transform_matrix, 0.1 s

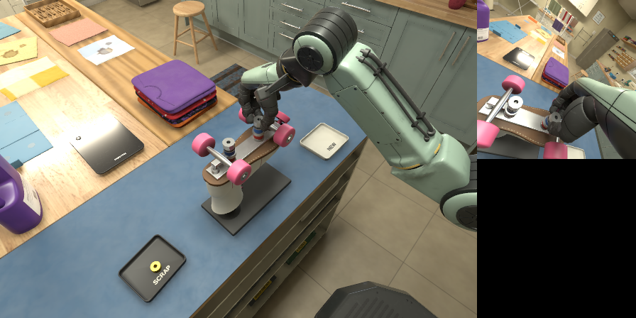R 604 131 263, 0 0 -100, 98 -19 0, 17, tips 19 38 148, 31 74 150, 8 74 149, -13 52 67. Camera 270 484 704, 49 -42 -76, -68 -74 -3
matrix: 0.189 0.982 -0.002 0.604 0.982 -0.189 0.002 0.131 0.001 -0.002 -1.000 0.263; gripper: 0.017; thumb: 0.019 0.038 0.148; index: 0.031 0.074 0.150; middle: 0.008 0.074 0.149; ring: -0.013 0.052 0.067

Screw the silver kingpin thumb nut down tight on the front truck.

matrix: 0.519 0.855 -0.001 0.605 0.855 -0.519 0.003 0.130 0.002 -0.002 -1.000 0.264; gripper: 0.001; thumb: 0.020 0.054 0.143; index: 0.029 0.066 0.147; middle: 0.008 0.068 0.147
